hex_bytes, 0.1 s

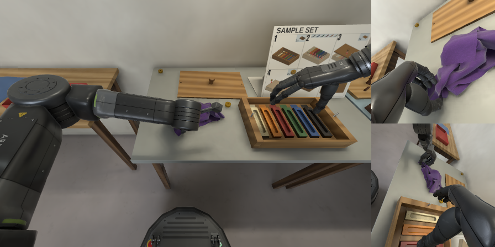R 327 295 290, 0 100 0, -94 0 34, 96, tips 15 -12 123, 21 106 124, 4 107 125, -13 107 121, -28 103 103. L -22 453 325, -1 100 2, 35 2 -94, 32, tips 15 -23 124, 21 -70 125, 4 -69 125, -13 -69 122, -27 -73 109. Base. Head 0 43. Camera 468, 0 80 60, 100 0 0

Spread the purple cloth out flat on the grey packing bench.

8008008008008008000008008008008008008008008008008008008008008008007FE7F0800800800800BE680080080080080F7FF800813800800812800800800800800800800800800
